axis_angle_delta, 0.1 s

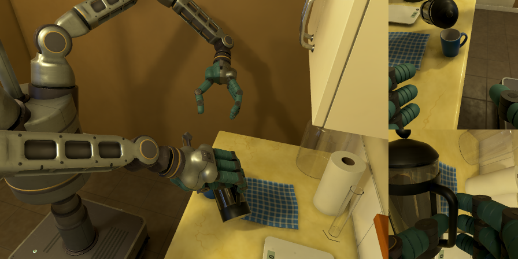R 848 -39 215, 61 53 -59, 67 6 74, 8, tips 0 -20 232, 37 12 235, 0 16 234, -37 15 234. L 697 361 215, 14 -80 -59, -98 -18 0, 117, tips 0 74 232, 37 -71 235, 0 -71 235, -37 -71 235. Camera 915 -652 855, -25 77 -59, 95 31 1

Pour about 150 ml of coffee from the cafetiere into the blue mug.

right position: -0.2 0.2 0.4; rotation: -0.82 -0.43 0.36 2.8; gripper: 0.0; thumb: 0.0 1.7 -0.8; index: 0.0 -0.2 -0.1; middle: 0.0 -0.9 -0.4; ring: 0.0 -1.0 -0.4
left position: 0.0 0.0 0.0; gripper: 11.7; thumb: 0.0 0.0 0.0; index: 0.0 0.0 0.0; middle: 0.0 0.0 0.0; ring: 0.0 0.0 0.0
